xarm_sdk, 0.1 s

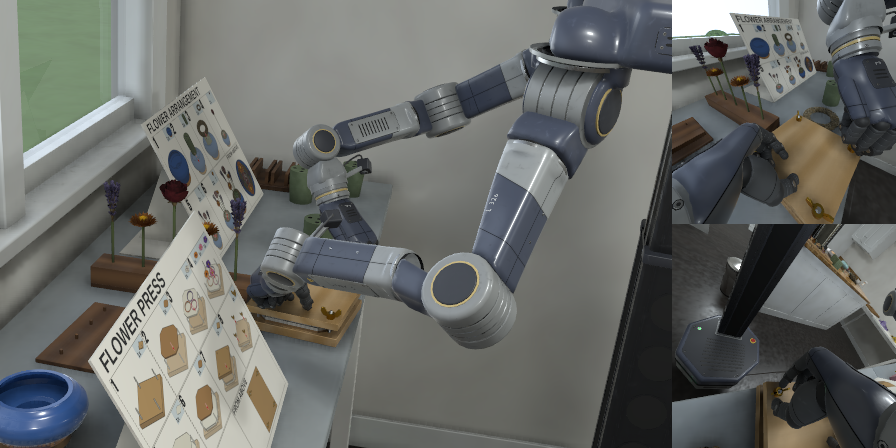R 396 -6 64, 4 2 -100, -87 50 -2, 8, tips 15 30 124, 15 63 125, 7 44 75, -9 40 66, -21 40 59. L 457 110 56, -27 -52 -81, -87 49 -2, 13, tips 19 -29 123, 17 -70 125, 6 -44 73, -10 -41 64, -21 -39 59. Base. Camera 73 1392 730, 23 -90 -37, -96 -28 9
right.set_servo_cartesian([396.3, -5.9, 63.5, -178.7, 2.2, -119.9])
right.set_gripper_position(71)
right.move_thumb(15.1, 30.2, 123.9)
right.move_index(15.2, 62.6, 125.4)
right.move_middle(6.7, 43.7, 74.5)
right.move_ring(-9.5, 39.9, 65.5)
right.move_little(-21.3, 39.6, 59.1)
left.set_servo_cartesian([457.1, 110.2, 56.3, -178.5, -35.7, -120.4])
left.set_gripper_position(111)
left.move_thumb(19.1, -29.3, 123.2)
left.move_index(17.3, -69.6, 124.7)
left.move_middle(5.9, -43.9, 73.0)
left.move_ring(-9.7, -40.8, 64.4)
left.move_little(-21.2, -39.1, 58.7)
base.move(0.0, 0.0, 0.0)

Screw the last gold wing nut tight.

right.set_servo_cartesian([394.9, -3.9, 61.8, -178.5, 2.7, -119.8])
right.set_gripper_position(16)
right.move_thumb(15.1, 33.9, 123.8)
right.move_index(16.3, 57.1, 124.2)
right.move_middle(6.6, 43.7, 73.2)
right.move_ring(-9.5, 40.4, 64.6)
right.move_little(-21.2, 39.6, 59.2)
left.set_servo_cartesian([453.5, 110.6, 43.8, -179.9, -35.1, -119.9])
left.set_gripper_position(185)
left.move_thumb(15.5, -21.9, 124.7)
left.move_index(15.2, -71.6, 125.3)
left.move_middle(6.0, -43.9, 72.2)
left.move_ring(-10.5, -40.6, 63.8)
left.move_little(-20.7, -39.2, 58.4)
